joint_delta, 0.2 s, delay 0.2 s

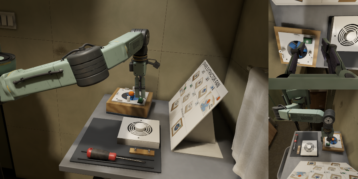R joints 36 110 -85 92 -74 89 78, 764 121 135, 11 2 -99, -34 -94 -6, 53. Torso joints 579. Base. Camera 496 -749 522, 24 89 -39, 97 -23 7

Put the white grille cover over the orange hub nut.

R826438595834314313322505 B500500500
